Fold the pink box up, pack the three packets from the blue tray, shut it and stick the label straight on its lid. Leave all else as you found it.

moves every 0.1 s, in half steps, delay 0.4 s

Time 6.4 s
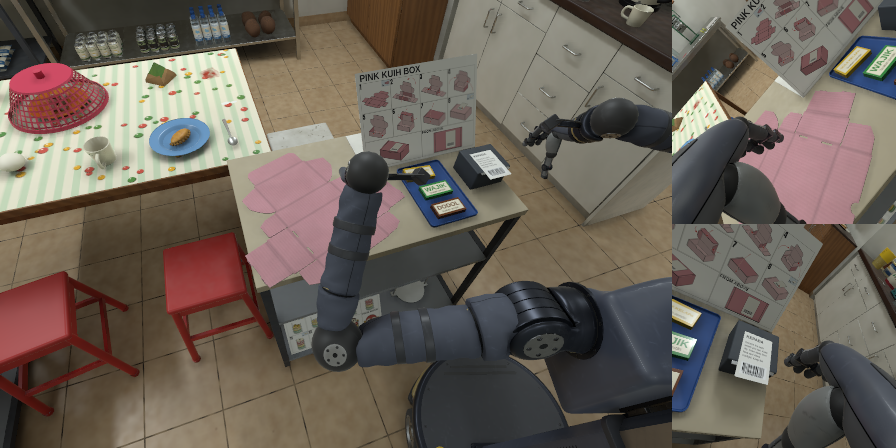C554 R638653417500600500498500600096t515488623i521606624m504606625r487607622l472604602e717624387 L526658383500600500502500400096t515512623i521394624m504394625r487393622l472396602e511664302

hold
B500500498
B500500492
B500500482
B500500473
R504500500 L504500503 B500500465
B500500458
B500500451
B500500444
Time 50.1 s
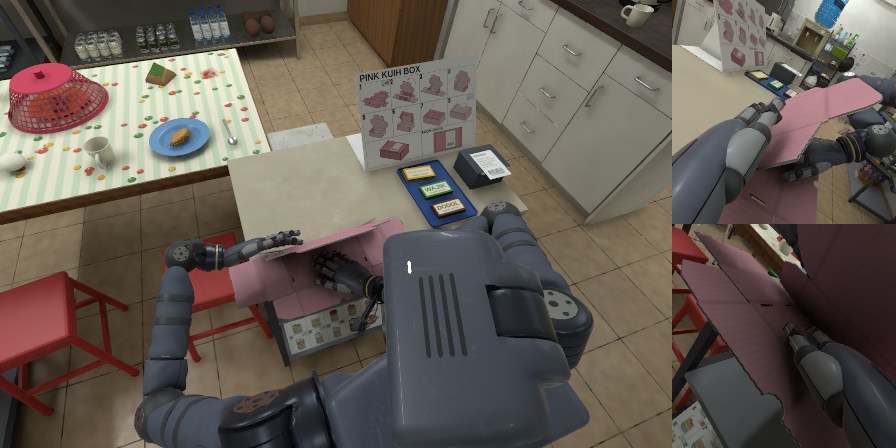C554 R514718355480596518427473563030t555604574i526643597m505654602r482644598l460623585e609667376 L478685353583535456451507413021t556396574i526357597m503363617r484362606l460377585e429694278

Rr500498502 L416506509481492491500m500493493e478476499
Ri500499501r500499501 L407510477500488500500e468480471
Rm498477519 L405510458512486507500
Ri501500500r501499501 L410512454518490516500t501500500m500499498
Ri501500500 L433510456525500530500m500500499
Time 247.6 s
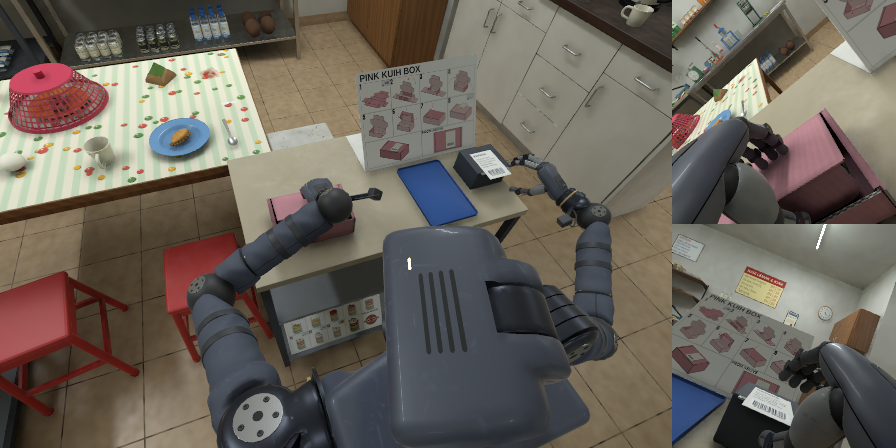C554 R640684429443557560480420557057t515511624i521583626m504583625r488584622l472585609e651694315 L503685399494598518530519406066t514494625i521414625m504411625r488418622l472417609e448669327

L499522503485500496500
L497522504485500496500t500490500r500501500
R499502503 Lt501486500i500505500m501506500r500502500
L498510501t500490500i500503500m501505500r500501500
L496490497500500500500i500500501m500503500r500494500l500496500
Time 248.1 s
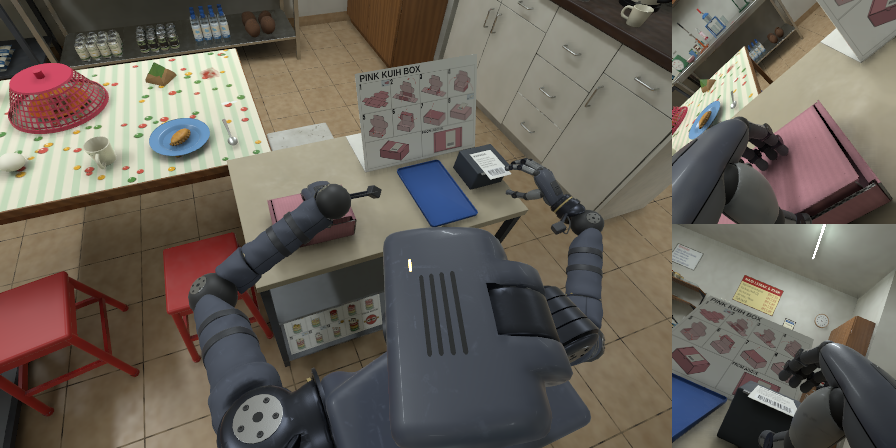C554 R639686429442554562481418554057t515511624i521583626m504583625r488584622l472585609e648697316 L503687398498600509529509405068t515496625i521415625m503411625r488419622l472417609e448669327

L492468497505500502500i500502500m500504500r500501500l500502500
L482450500512508501500t500504500i500495500m500497500r500493500l500497500
L472452498513516500500t500506500l500495500
L471470498513518499500
L483488501
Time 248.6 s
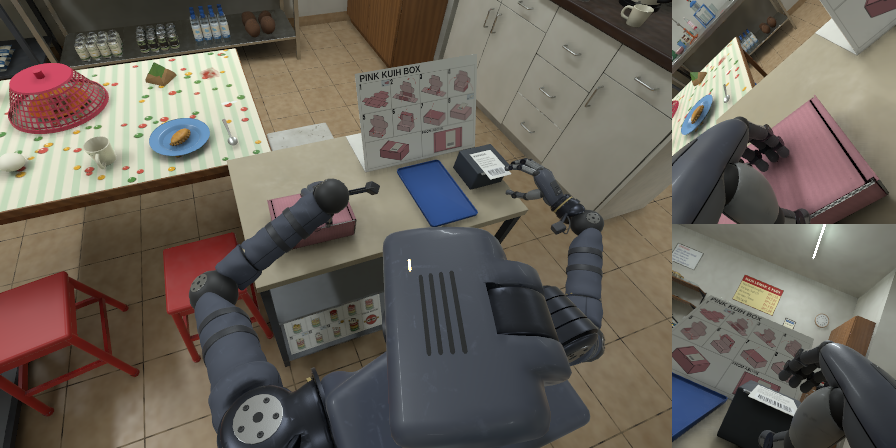C554 R639686429442554561481418554057t515511624i521583626m504583625r488584622l472585609e649697316 L503687398499600504529504404058t515490625i521418625m504416625r488419622l472416609e449668328

hold
hold
L487496500504510500500
R500500500 L471490500508520498500
R499500498 L457490503510528498500
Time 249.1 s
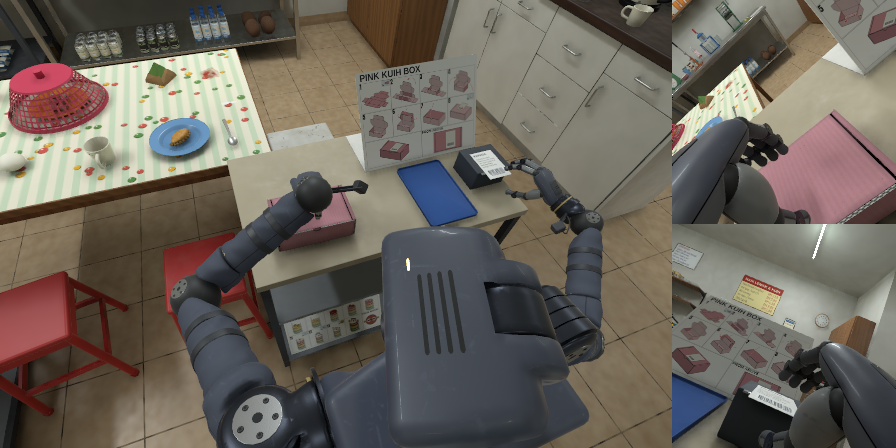C554 R639686429442554561481418554057t515511624i521583626m504583625r488584622l472585609e649697316 L497678398500599514520514403064t515493624i521414625m504413625r488413622l472410609e442666324

L453490502512532497500
L451490503514532496500
L451490503514532496500
L450490506512532497500
L450490506512532497500
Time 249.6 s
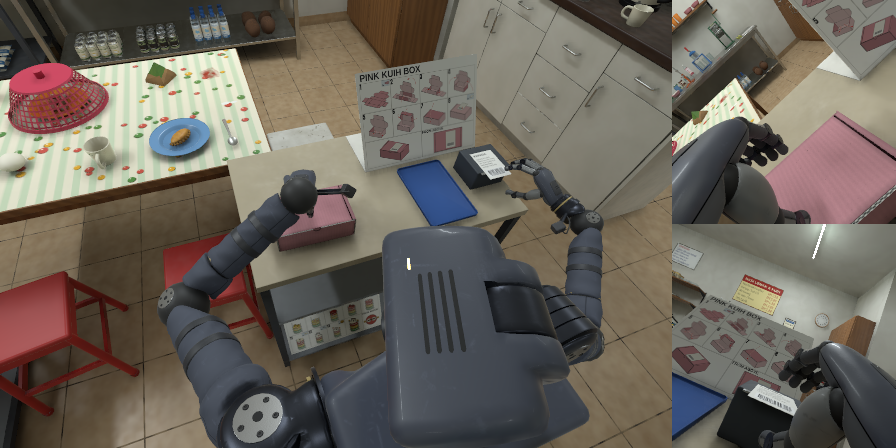C554 R639686429442554561481418554057t515511624i521583626m504583625r488584622l472585609e648697316 L491676399503598520504519402065t515493624i521414625m504413625r488412622l472410609e432667316

L450490506514532496500
L451490503514532496500
L449490504512532497500
L450490506512532497500
L450490506514534496500
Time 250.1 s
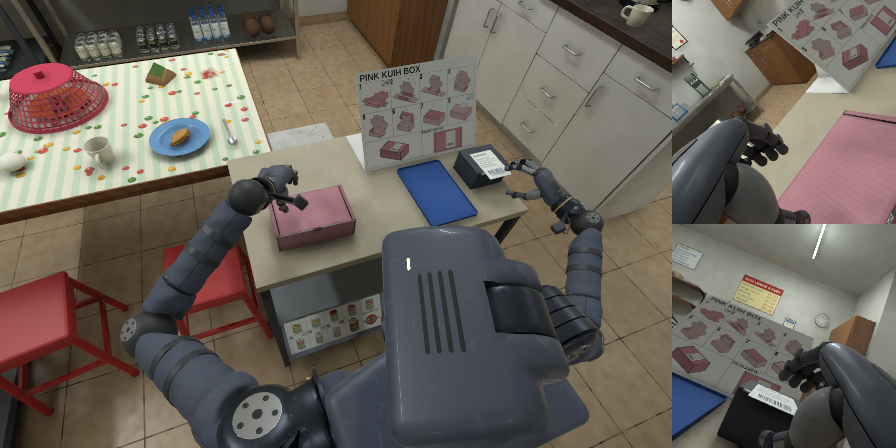C554 R639687429442554561481418554057t515511624i521583626m504583625r488584622l472585609e648697316 L478673400514595528475531408065t515493624i521414625m504413625r488412622l472410609e422666303

L450490506514534496500
L454490506512532497500
L461492505512528497500
L467492505510522498500
L477496502506516499500
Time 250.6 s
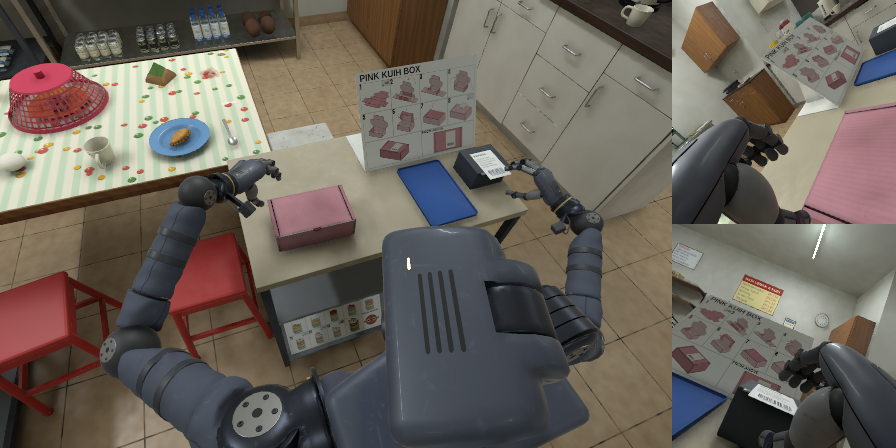C554 R639687429442554561481418554057t515511624i521583626m504583625r488584622l472585609e648697316 L464670402527590533450543425065t515493624i521414625m504413625r488412622l472410609e419666298

L489498501
hold
L500498500500500500500
hold
Rt500504500i500496500m500496500r500496500l500494500
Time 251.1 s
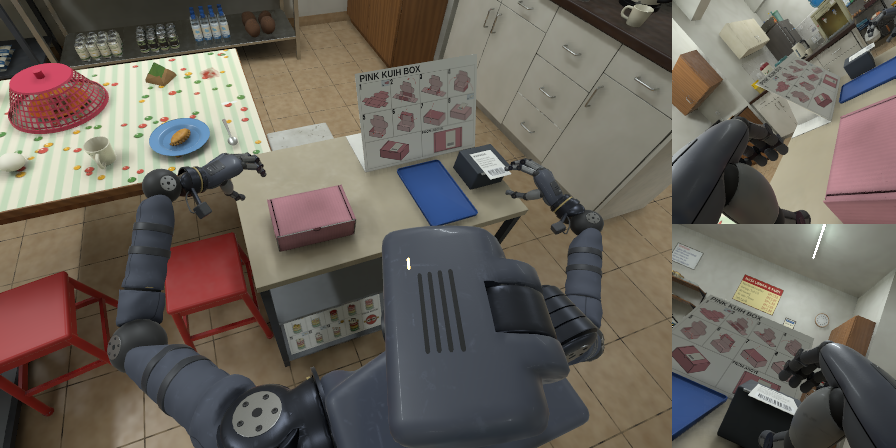C554 R639687429442554561481418554057t515511624i521583626m504583625r488584622l472585609e648697316 L456668403536587534437550440065t515493624i521414625m504413625r488412622l472410609e421667301

R498502505t500512500i500488500m500488500r500488500l500486500
R496502511t500512500m500488500r500488500l500487500
R495504513t500511500i500487500m500488500r500488500l500487500
R495504513t500510500i500494500m500490500r500492500l500494500
R496504511500502500500t500508500i500494500m500495500r500494500l500495500
R496504511t500504500i500495500m500496500r500495500
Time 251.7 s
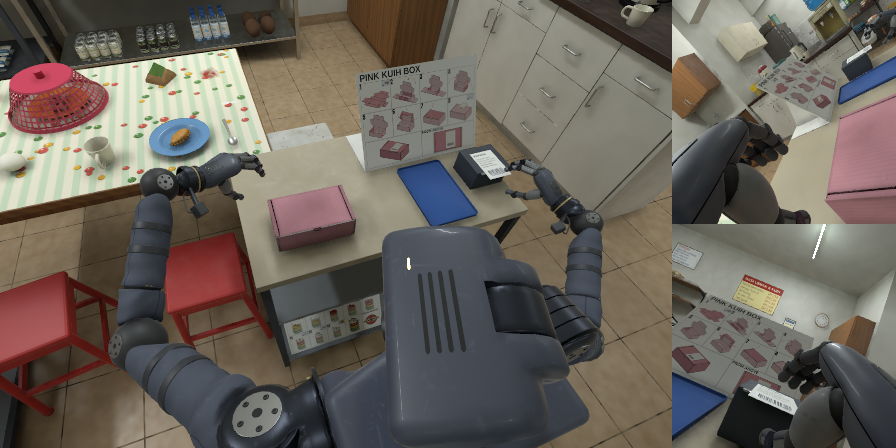C554 R639687430442554561481418554049t515515625i521579626m504579625r488579622l472579609e648697316 L456668403536587534437550441065t515493624i521414625m504413625r488412622l472410609e421667301

R494504512t500502499i500497499
R497504512t501510497i500493498m500496499
R497502512t500503499i500497499m500499499
R497502512t501507498i500495499m500498499
R494502512t501510497i500495499m500498499
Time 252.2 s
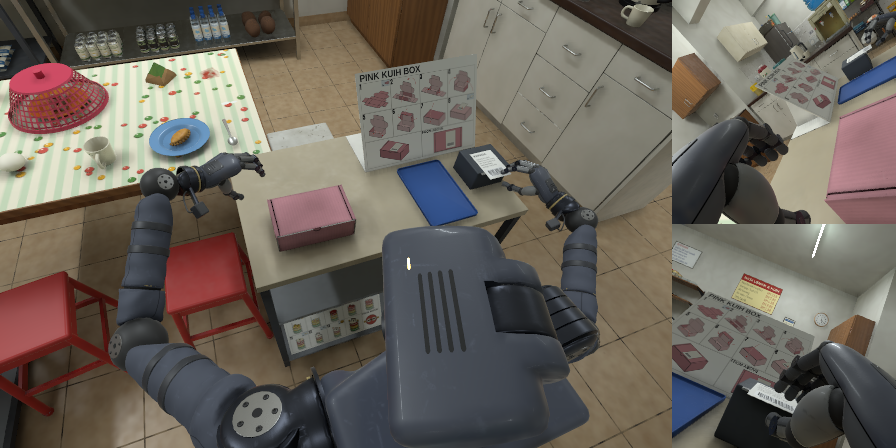C554 R638688433443554562482418554021t515529625i521565626m504565625r488565622l472566609e647697319 L456668403536587534437550441065t515493624i521414625m504413625r488412622l472410609e421667301

R494502512t501509498
R497502512t499493502i500505501m500502501
R497504512t498488504i500507502
R497502508t498488503i500507502m500502501
Rt500496501i500502501
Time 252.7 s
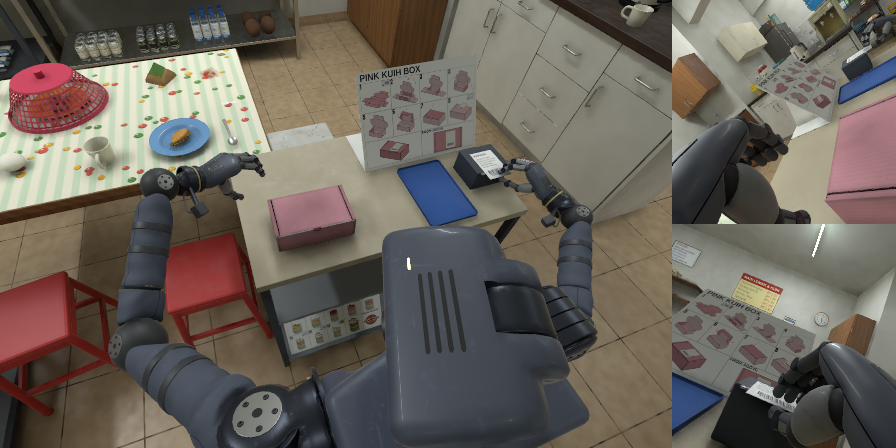C554 R637689437443554562481418554004t516540621i521557624m504561624r488563622l472566609e646697323 L456668403536587534437550440065t515493624i521414625m504413625r488412622l472410609e421667301

hold
hold
R500500500t500505500i500495500m500496500r500495500l500496500
Rt500506500i500494500r500494500l500495500
Ri500493500m500495500r500494500l500495500
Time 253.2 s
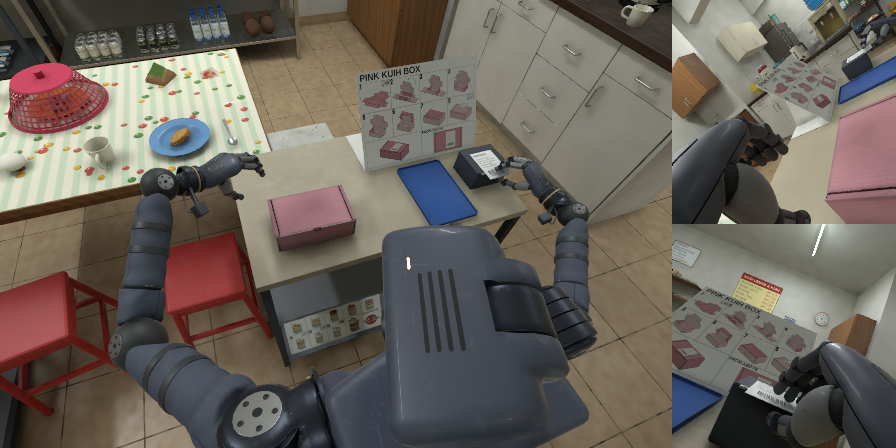C554 R636689439443554562482418554018t515530625i521564626m504563625r488563622l472566609e646697324 L456668403536587534437550440065t515493624i521414625m504413625r488412622l472410609e421667301

Rt500505500i500493500m500495500r500499499l500495500
Rt500505500i500493500m500495500l500495500
R500502500t500502500m500499500r500498499l500495500
Rt500505498i500497498m500498499r500499500l500494500
Rt501511496i500495497m500497498
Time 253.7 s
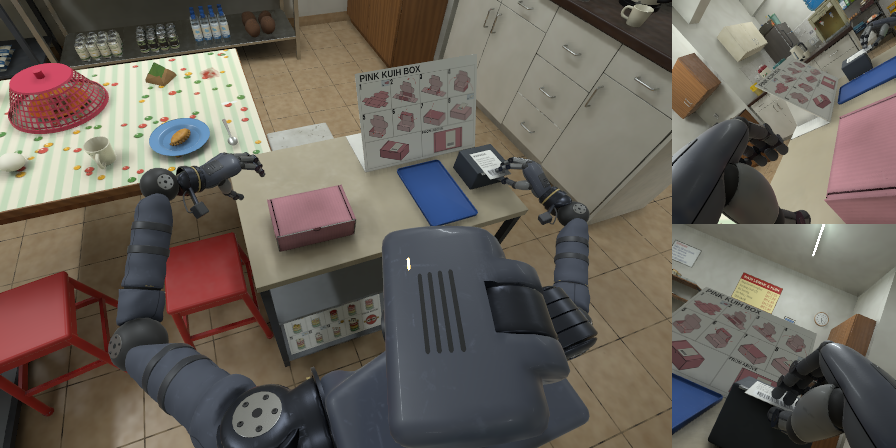C554 R636689439443554562482418554007t515535625i521557626m504558625r487559623l472561609e646697324 L456668403536587534437550441065t515493624i521414625m504413625r488412622l472410609e421667301

Rt502515494i499494496m500496497r500498499
Rt501512496i499493497m500495498
Ri499491497m501493498r500497499l500499500
Ri500490497m501493498
hold
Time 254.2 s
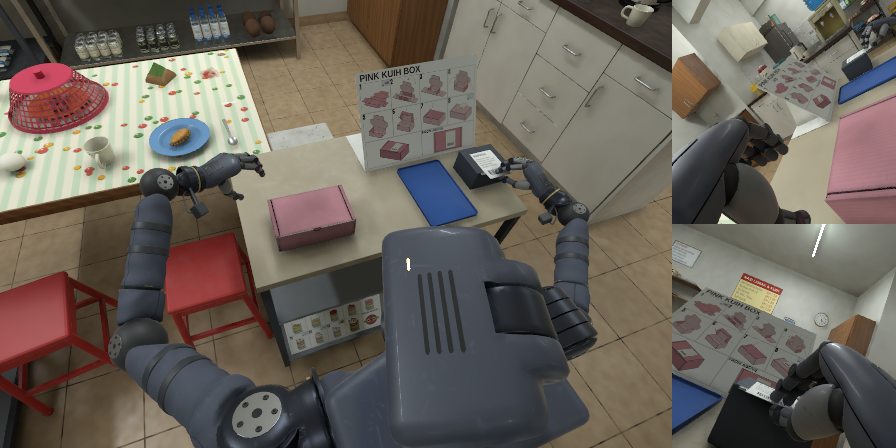C554 R636689439443553562482418554000t515541623i521554625m504558626r487558622l472553609e646697324 L456668403536587534437550441065t515493624i521414625m504413625r488412622l472410609e421667301

Rm500494497
R500504500
R498492505
R496480511
R495472513 L500500500
R495470513m500498500l500499500
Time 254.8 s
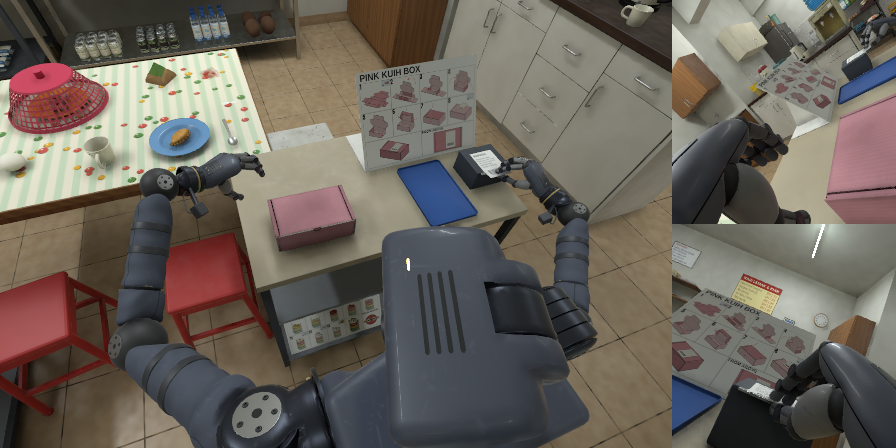C554 R636688439443553562482418554000t515540624i522553626m504557626r487557621l472552609e646697324 L456668403536587534437550441065t515493624i521414625m504413625r488412622l472410609e421667301

R496466511
R497466508t500510496i498490496m500500501e517482508
R496468511 Le497496499
R496468511t500509497m500498499
R496468506
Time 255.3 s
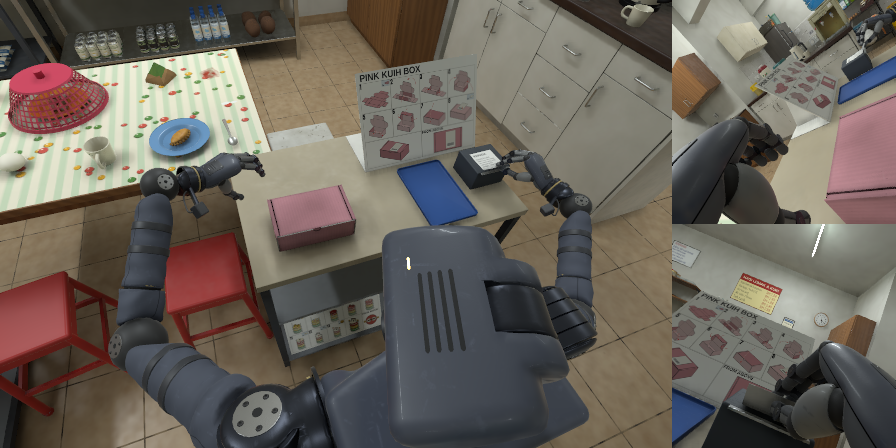C554 R635681441443554562482418554000t516542623i522552626m504553624r487555621l472551609e648693327 L456668403536587534437550441065t515493624i521414625m504413625r488412622l472410609e421667301

R499468503
R501466502
R500468500
R500480500
hold
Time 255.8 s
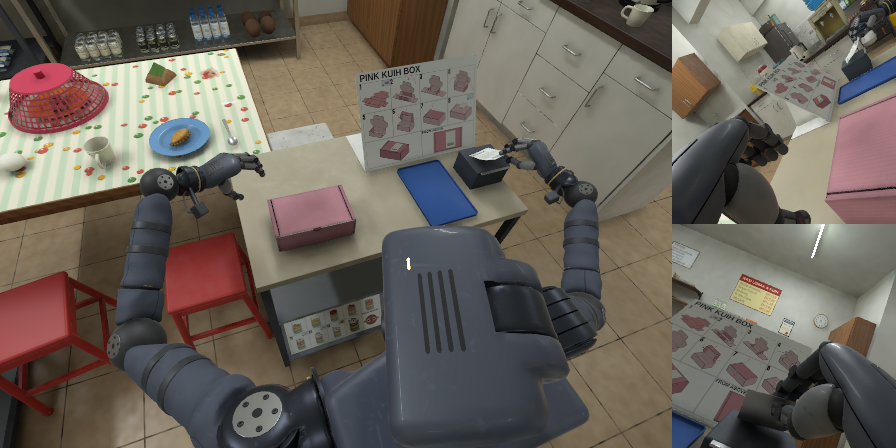C554 R634674444443554562481418554000t515542623i520552625m504555625r487555621l472551609e651690329 L456668403536587534437550441065t515493624i521414625m504413625r488412622l472410609e421666301

hold
hold
R488478497 Lt500491500i500509500m500508500r500508500l500507500
R474456492 Lt500488500i500512500m500512500r500512500l500511500
R461452487 Lt500488500i500512500m500512500r500512500l500510500
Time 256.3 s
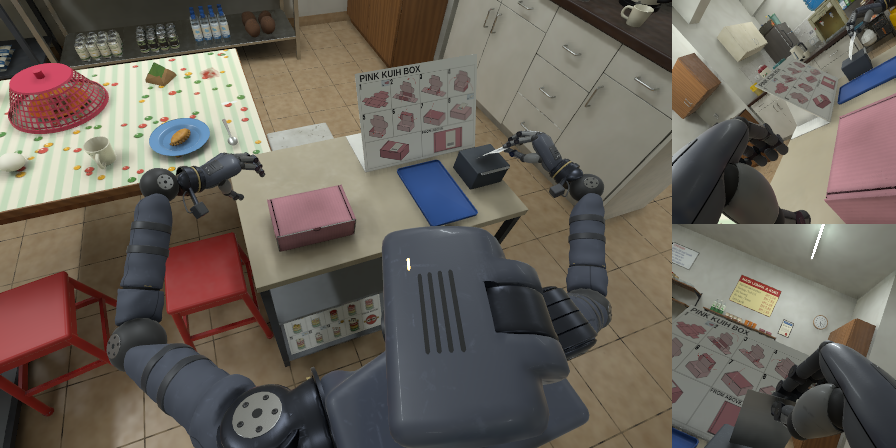C554 R634668444443554562481418554000t515542623i520552625m504555625r487555621l472551609e653687330 L456668403536587534437550440065t515493624i521414625m504413625r488412622l472410609e421666301

R444462484500502500500e518486483 Lt500490500i500512500m500512500r500512500l500510500
R423480483e518488478 Lt500491500i500511500m500511500r500512500l500511500
R407492480500504500500e518488476 Lt500491500i500505500m500504500r500506500l500510500
R397500478500504500500e524478480 Lt500497500i500504500m500504500r500504500l500504500
R399500477500504500500e534452488 Li500501500m500500501l500502500
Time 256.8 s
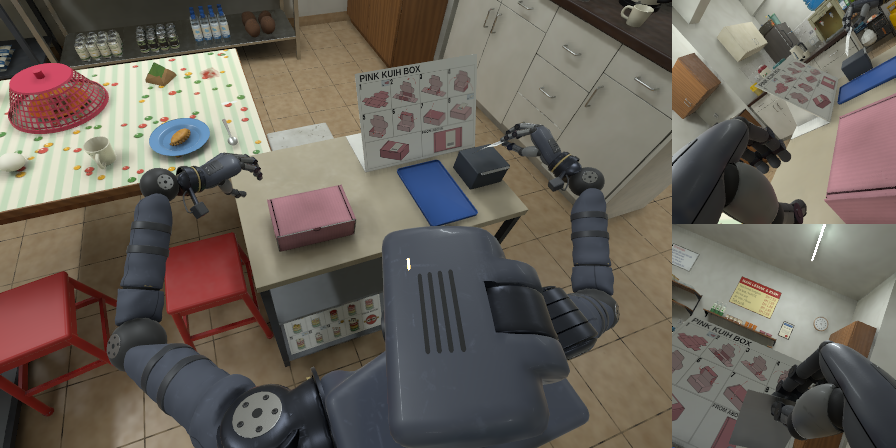C554 R626659441443554562482418554000t515542623i520552625m504555625r487555621l472551609e656684327 L456668403536587534437550440038t515480625i521427625m504426625r488426622l473423610e421666301

R414500481e534444497 Lt500494498i500505499m500503500
R430500482t502509497m500497498e504486509 Lt500498500i500501500
R438502485501502502500e467548514 Lt501493498i500503499
R427500486e432588521 Lt500502500i500499500
R410500483500504500500e414594529 Lt500501500i500499500
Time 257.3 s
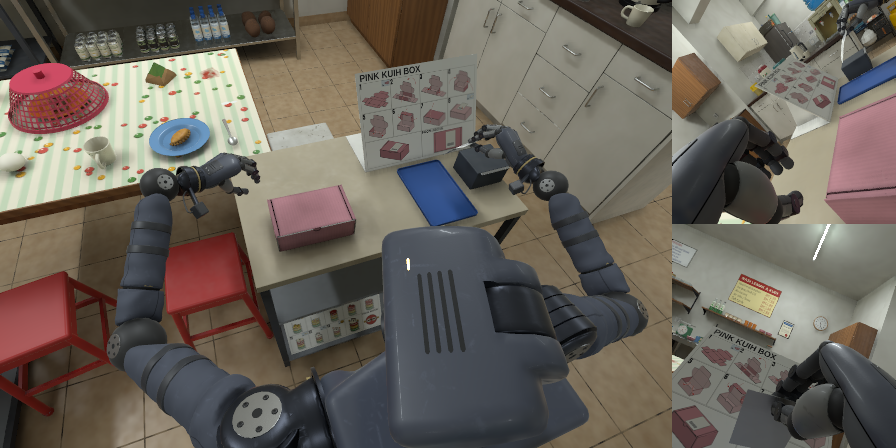C554 R602659436446554564483418555000t515542623i520552625m504555625r487555621l472551609e662678323 L456668403536587534437550441025t515474625i521435625m504433626r488434622l473432610e421666301

R399500479e404586532
R397500478500504500500e397576531 Lt500501501
R396500476500504500500
R398500475500504500500
R399500473
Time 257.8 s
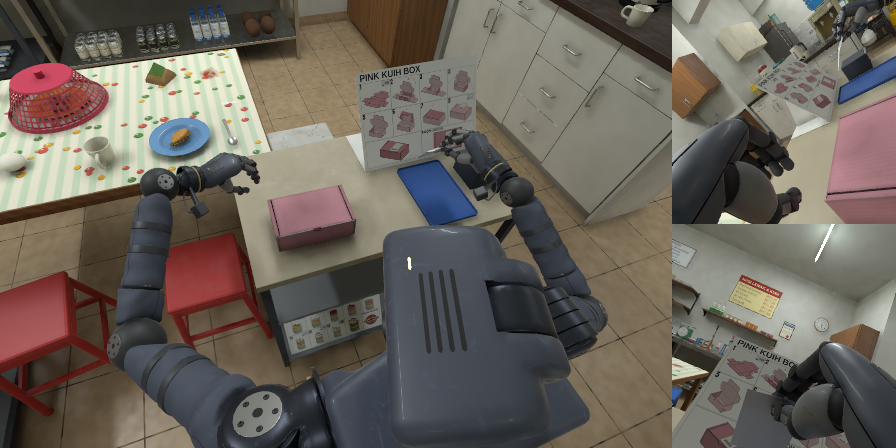C554 R578659431447554565485418555000t515542623i520552625m504554625r487555621l472551609e645694330 L456668403536587534437550440021t515471624i521436625m504435625r488434622l473432610e421666301

R399500468
R400500465500502500500
R402500465
R401500463e418514499
R402500460e447502510
